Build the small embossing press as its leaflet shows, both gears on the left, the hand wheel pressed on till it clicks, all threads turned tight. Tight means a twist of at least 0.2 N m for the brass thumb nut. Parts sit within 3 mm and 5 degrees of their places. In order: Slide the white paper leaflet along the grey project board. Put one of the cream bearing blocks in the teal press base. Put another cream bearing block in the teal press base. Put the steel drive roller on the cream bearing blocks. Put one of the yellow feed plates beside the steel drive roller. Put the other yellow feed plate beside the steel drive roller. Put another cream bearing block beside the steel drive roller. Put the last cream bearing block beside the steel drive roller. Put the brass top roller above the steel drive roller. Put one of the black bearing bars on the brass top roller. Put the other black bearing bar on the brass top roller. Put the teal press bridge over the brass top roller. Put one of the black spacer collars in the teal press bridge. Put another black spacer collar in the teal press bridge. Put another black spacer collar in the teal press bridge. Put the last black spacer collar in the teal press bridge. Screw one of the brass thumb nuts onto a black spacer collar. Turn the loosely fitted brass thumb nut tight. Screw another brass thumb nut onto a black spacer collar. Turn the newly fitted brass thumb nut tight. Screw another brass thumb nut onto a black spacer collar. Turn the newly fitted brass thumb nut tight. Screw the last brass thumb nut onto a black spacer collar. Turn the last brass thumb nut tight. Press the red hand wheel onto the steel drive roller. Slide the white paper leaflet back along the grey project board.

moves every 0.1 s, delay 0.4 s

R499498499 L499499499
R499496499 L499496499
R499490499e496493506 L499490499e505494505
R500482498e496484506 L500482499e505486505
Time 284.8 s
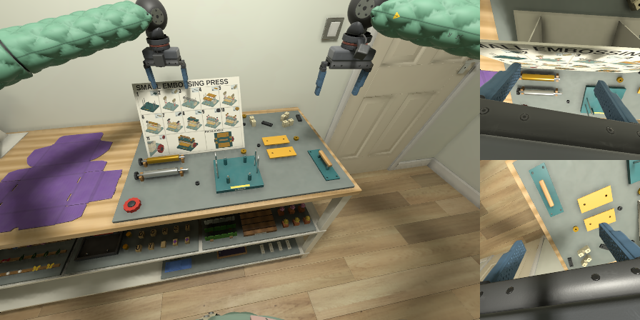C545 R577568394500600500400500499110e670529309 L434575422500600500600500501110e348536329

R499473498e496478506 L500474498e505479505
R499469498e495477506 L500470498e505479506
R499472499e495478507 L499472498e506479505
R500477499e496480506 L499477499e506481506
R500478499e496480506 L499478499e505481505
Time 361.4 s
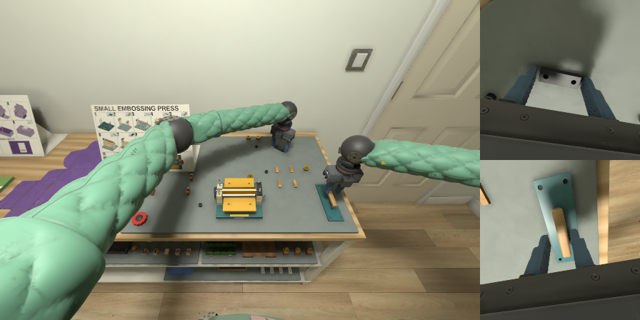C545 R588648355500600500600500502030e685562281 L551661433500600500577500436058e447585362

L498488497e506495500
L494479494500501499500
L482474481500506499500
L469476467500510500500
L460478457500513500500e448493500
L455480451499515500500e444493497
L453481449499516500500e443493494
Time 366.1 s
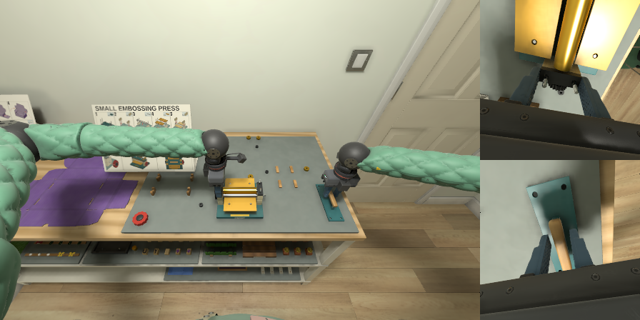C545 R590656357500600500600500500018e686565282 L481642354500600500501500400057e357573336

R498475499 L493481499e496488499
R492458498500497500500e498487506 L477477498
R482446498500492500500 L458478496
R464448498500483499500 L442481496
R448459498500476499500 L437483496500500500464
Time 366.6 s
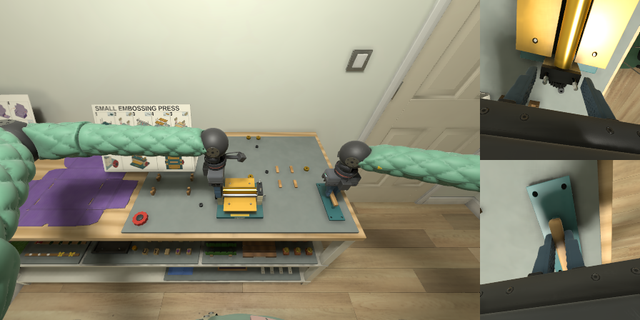C545 R590653357500600500600500500015e686565282 L480640354500600500501500400066e356573336

R436471499499470500500e472497558 L435484497e454486449
R434480499499469500500e466497561 L441486496e461487452
R432484498500467500500e461498564 L454488497e471489461
R432484497500467500500e457499563 L469492497
R433484497500467501500e453497560 L486495498
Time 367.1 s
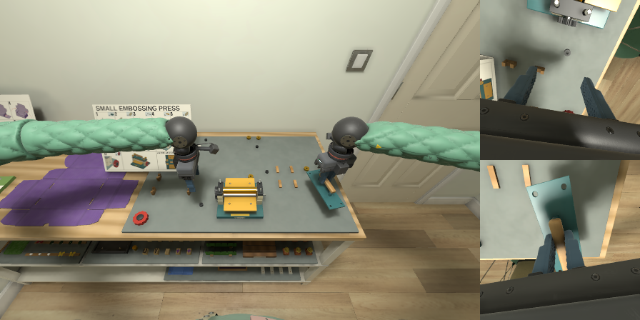C545 R574631357501600501596499526015e683559291 L456630353500600501501501400063e338565320

R432484497500467501500e448496559 L495497499
R432484497500467500500e445495557
R432483498500467500500e441494554
R433484497500468500500
R435485497500469501500
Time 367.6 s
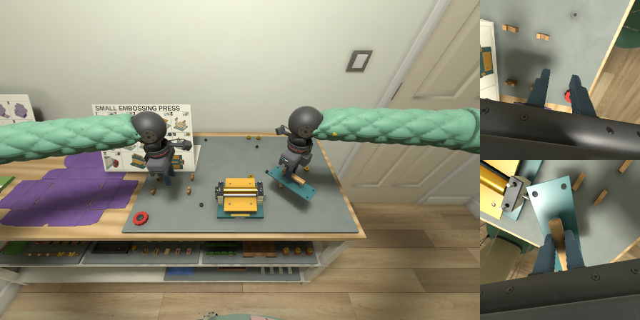C545 R540624355500600500566500575015e664557320 L439626352500600501501501400030e324560301

R444497497500473501500
R457510498500479501500
R477520498500488500500e474512514
R493521498500495500500
R501514499
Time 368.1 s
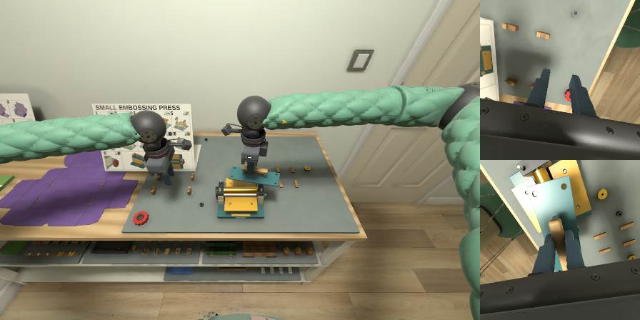C545 R506616354500600500515500599015e634554346 L439626351500600500501500400030e325559301

R502506499
hold
hold
hold
hold
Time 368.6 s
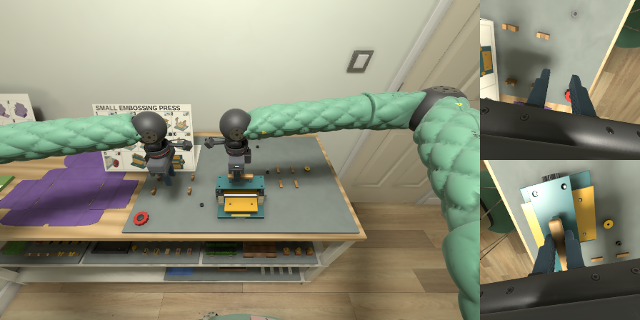C545 R497626354500600500499500600015e622559352 L440626351500600500501500400030e325560301

R503498499 L502498499
R504498499 L503499499
L503499499
hold
hold
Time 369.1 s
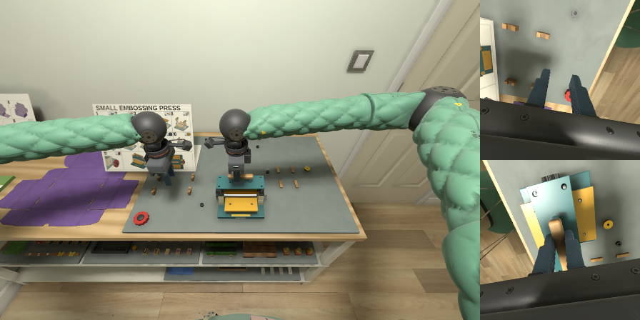C545 R497626354500600500499500600015e622559353 L440626351500600500501500400030e325560301

hold
R501499499
R501501499
R500503499
R500504499
R500503499
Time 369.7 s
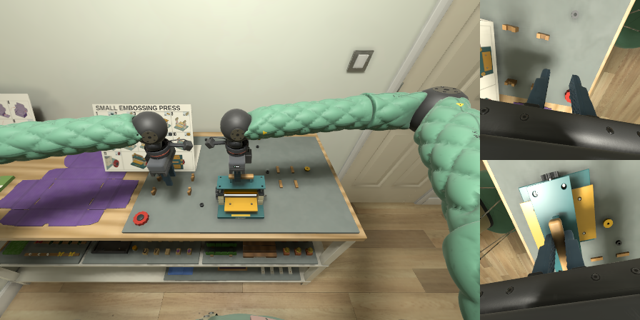C545 R498626354500600500499500600015e623559352 L440626351500600501501501400030e325560301

R501503499
R501503498
R501503498
R501501499
hold
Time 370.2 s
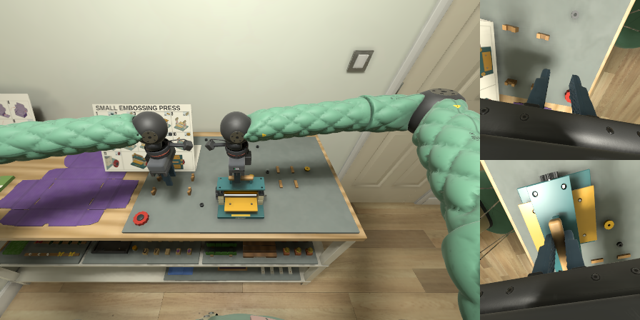C545 R497628354500600500499500600015e623560352 L440626351500600500501500400030e325560301

hold
hold
R501502499
R501506499
R501508499
R501507499
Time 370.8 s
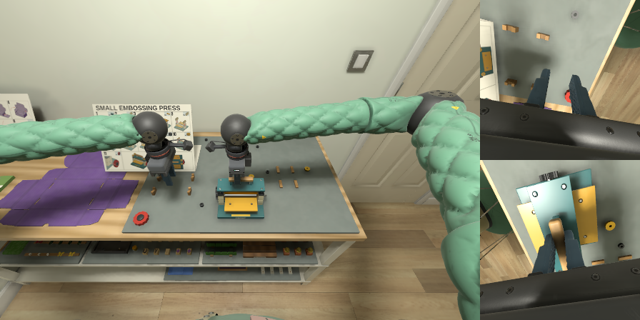C545 R498630354500600500499500600015e623561352 L440626351500600500501500400030e325560301

R501505499
R501502499500500500510
R501500499500500500509
hold
hold
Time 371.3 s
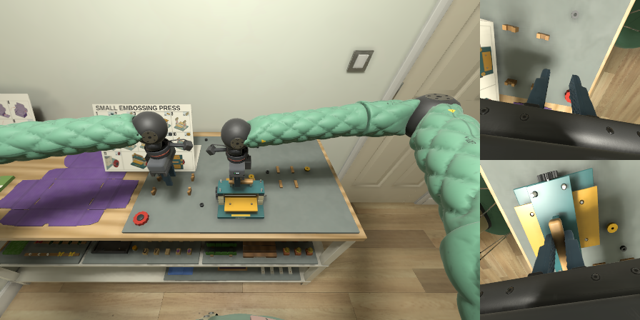C545 R498633354500600500499500600015e623563352 L440626351500600500501500400030e325560301

R501497499
R501490499
R503481500500501500500
R510474509500506500500
R519474519501512500500
R530487530500519500500e525492487
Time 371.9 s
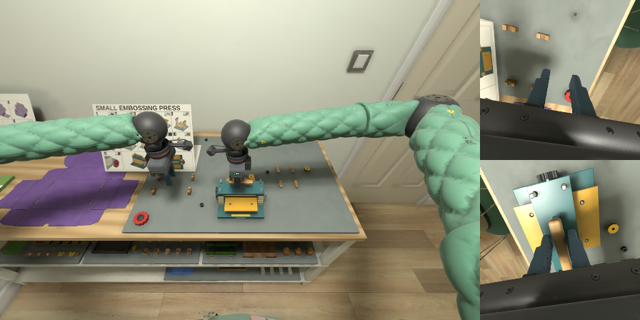C545 R498634354500600500499500600024e623564352 L440626352500600501501501400030e325560301

R536503538500523500506e526501485
R541512544500526500500e527508483
R542515545500527500500e523511484
R542517545501527500500e521508485
R539521542501525500500
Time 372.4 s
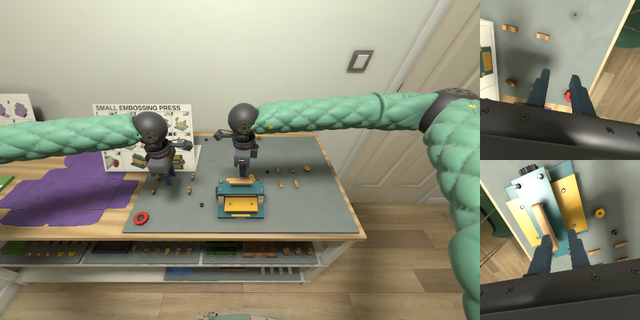C545 R505625361500600500515500599024e630558349 L440626352500600501501501400030e326560302

R532526534501521500500
R524534525501516500500
R515540514501509500500
R508541507501505500500
R504536502500502500500
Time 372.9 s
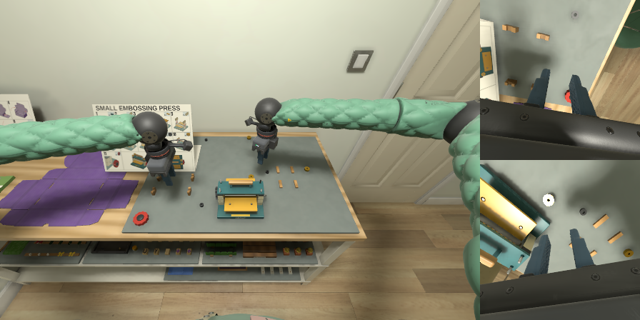C545 R524633384500600500557500582030e642562340 L440626351500600501501501400030e325560301

R501525500
R500512499
hold
R501499498
hold
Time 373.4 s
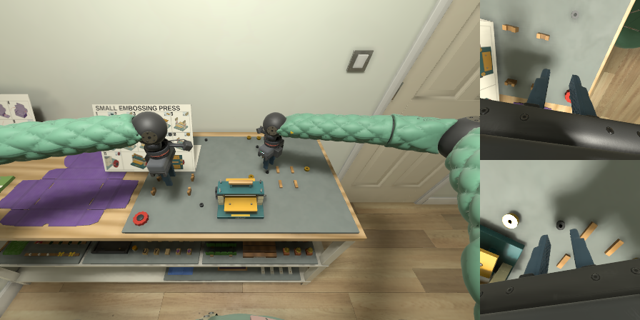C545 R532652392500600499571500571030e643571338 L440626351500600500501500400030e325560301

hold
hold
R501504500e494502504
R501510501
R501513501
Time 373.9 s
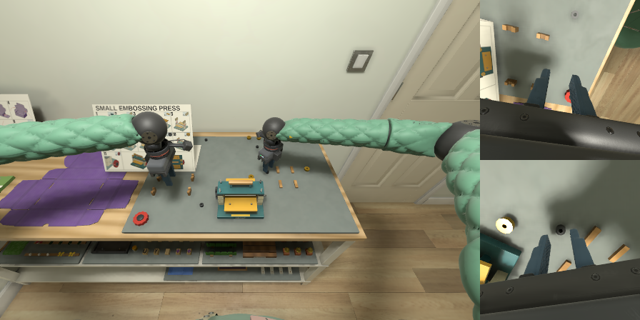C545 R532656392500600500570500571030e643573338 L440626351500600501501501400030e325560301

R501512500
R501508499
R501503499501500500470
hold
hold
hold
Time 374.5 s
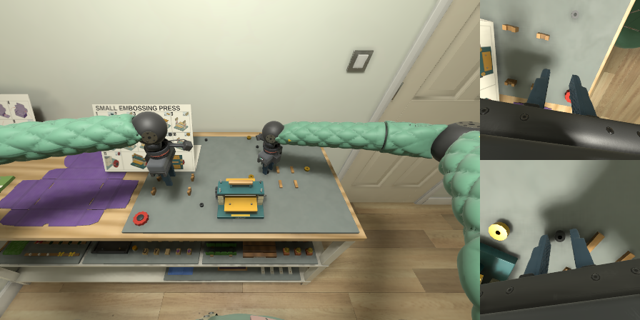C545 R532661393500600500570500571030e642575338 L440626351500600500501500400030e325560301

R501497499
R501489499
R501478499
R499461495500497500500
R496449488500493500500e503477502
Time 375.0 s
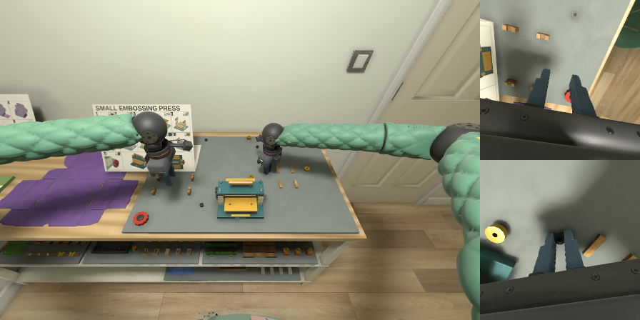C545 R532662393500600500570500571014e642575338 L440626351500600501501501400030e325560301

R490446473499485500500e503475502
R486453460499477500500e501479502
R482462448499470500500e498484503
R480471444500467500500e497487504
R482480448499470500500
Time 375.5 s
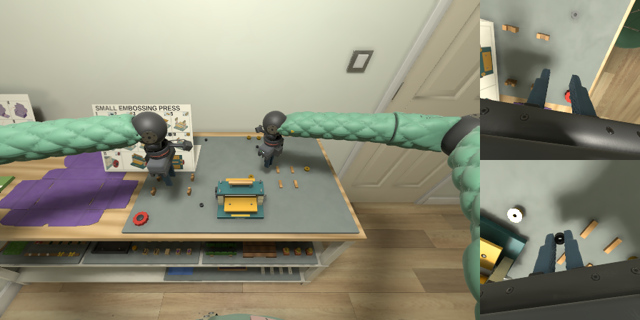C545 R530646390500600501566499575014e644569338 L440626351500600500501500400030e325560301

R484484456499474500500
R490497470499483500500
R495508484500491500500
R499510493
hold
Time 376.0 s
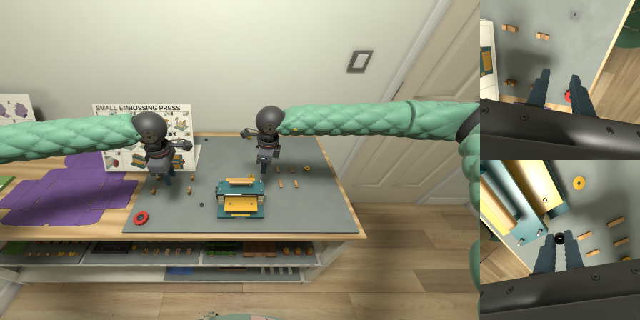C545 R522630365500600500520500598014e644559339 L440626352500600500501500400030e325560301

hold
hold
hold
hold
R501501499
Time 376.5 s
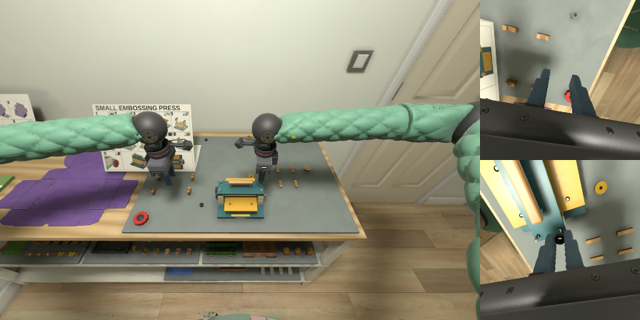C545 R519632359500600500509500600014e643561340 L440626352500600500501500400030e325560301

R501503499
R501504499
R501504499
R500504499
R500503499
R501503499
R501503499
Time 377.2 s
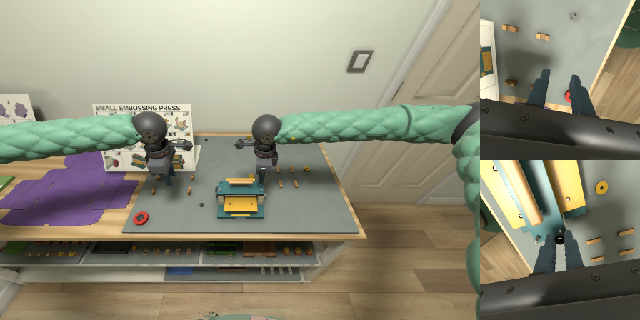C545 R519633359500600500509500600014e643561340 L440626352500600500501500400030e325560301

R501502499
hold
hold
R501499498
hold
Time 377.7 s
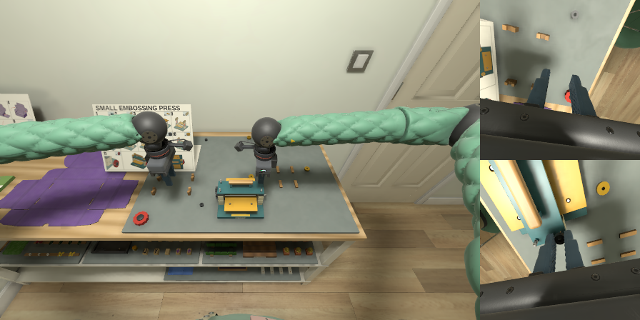C545 R519635359500600500509500600014e643563340 L440626352500600501501501400030e325560301

hold
R501504499 L508506498
R501508499 L516516497
R501507500 L528530495
R501503500500499500510 L537541494
L542548493e533528538
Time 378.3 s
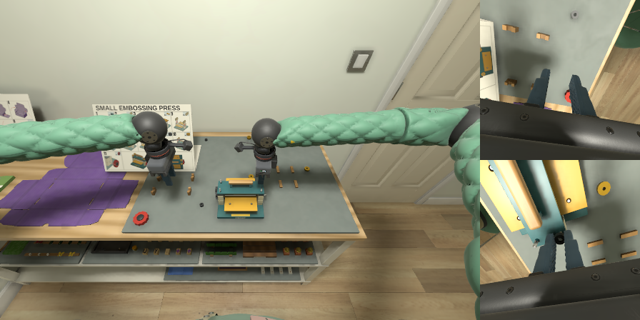C545 R519636359500600500509500600014e643563340 L440626352500600501501501400030e325560301

R501499499500500500500 L539546494500500500500
L527538495
L514528496
L504514498
R500496498 L501504499
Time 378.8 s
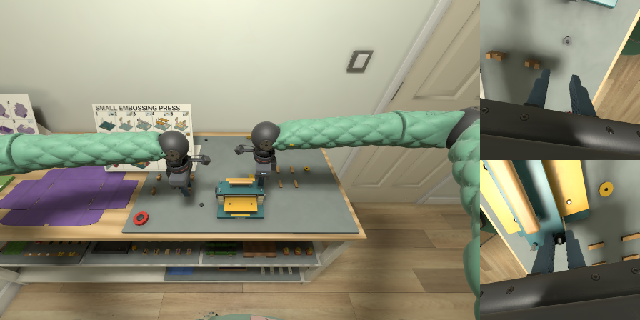C545 R519639359500600500508500600024e642565340 L454643350500600500501500400030e335569314

R500488499
R499480502500502500500
R492474513500511500500e492488508
R484475526500521500500e480489515
R476488541500531500500e471499520
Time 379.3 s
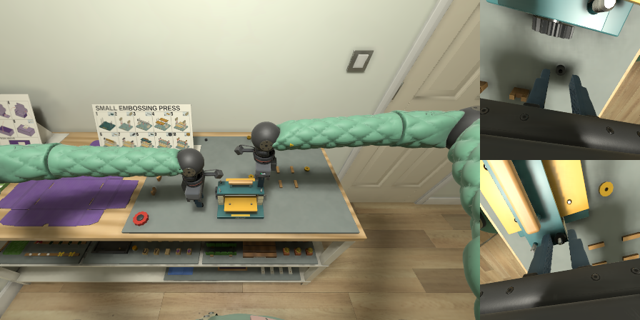C545 R519638359500600500508500600024e642565340 L461656348500600500501500400030e341577320

R470503550500538500506e464509523
R467513554500542500500e459515524 L500499499
R467513554501542500500e456516523
R467513556501543500500e454516522
R468513555501543500500e453516520
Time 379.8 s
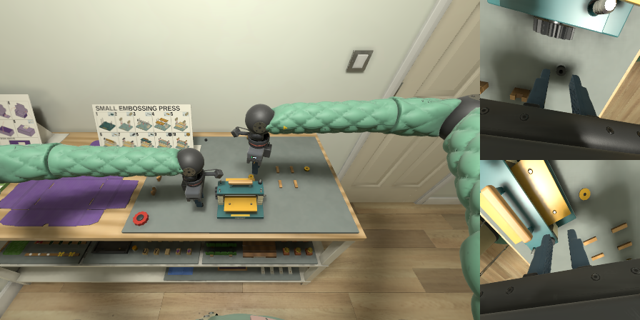C545 R513629369500600500534500594024e636560345 L461656349500600500501500400030e341577320

R467514556501544500500e450515519
R466514556502544500500
R466513554502542500500
R465514554501543500500
R463513552501543500500
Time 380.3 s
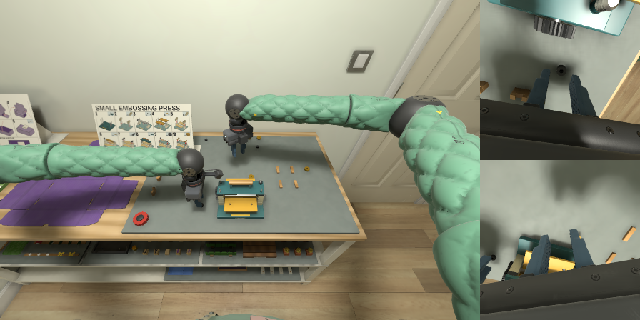C545 R496636397501600499589500546030e615566355 L461656348500600500501500400030e341577319

R460513551502544500500
R457514549502544500500
R456514547502544500500
R457513543501541500500
R462512536502535500500
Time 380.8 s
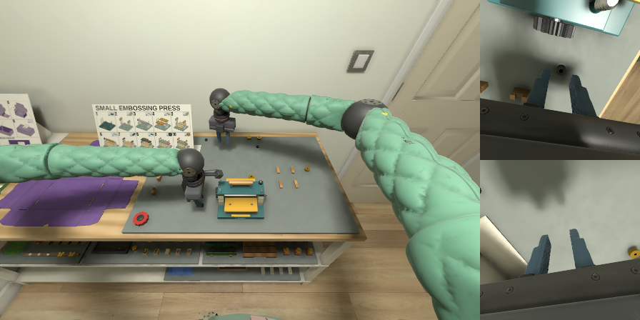C545 R478643425500600498596499471030e587572363 L461656348500600500501500400030e342577319

R475515523502524500500
R489517511502512500500
R499513503
R501504500501501500500
hold
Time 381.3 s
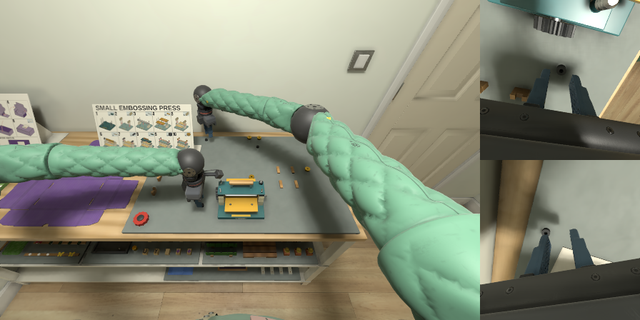C545 R456651448500600499552499415030e550577363 L462656348500600500501500400030e342577319

hold
R501498498
hold
L501502499
L502507498
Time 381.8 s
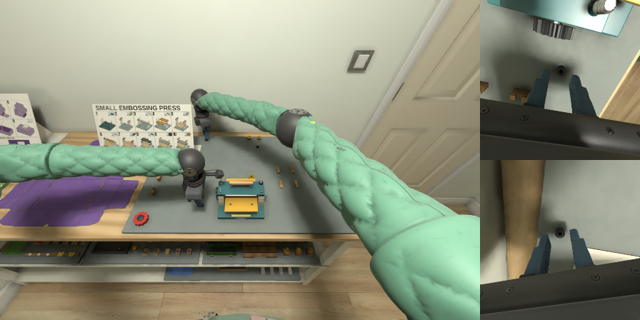C545 R453656451500600500543500410030e542580362 L462656348500600500501500400030e342577320

L501512498
L501513498
L501511499
L501506499
L501501499500500500470
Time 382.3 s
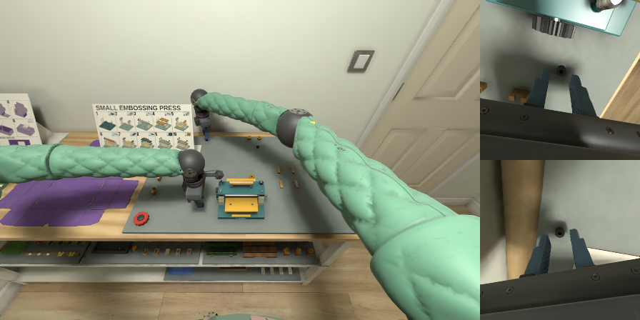C545 R453656451500600500543500410030e543580362 L462657348500600500501500400030e343578320

hold
hold
hold
hold
hold
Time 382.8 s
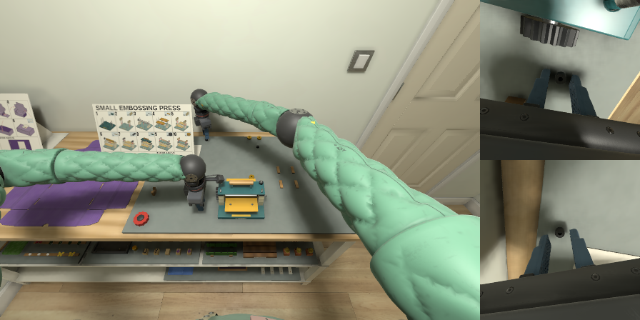C545 R453656451500600500543500410030e543580362 L462662348500600500501500400030e343580319

L501494499
L501484499
L502468499
L505451499e498477505
L516442499e508474515
L531444499e520478526
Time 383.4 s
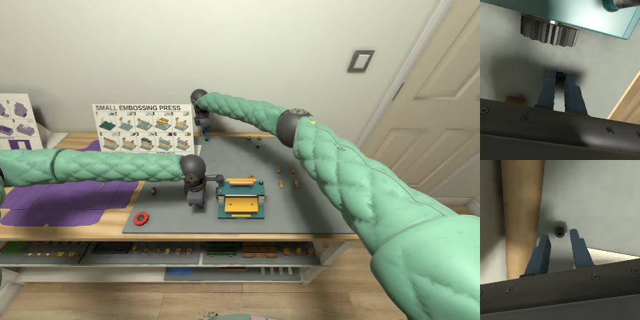C545 R453656451500600500543500410030e543579362 L462662348500600500501500400014e343580319

L541452499
L543464500
L535480500
L522498499
L510506498
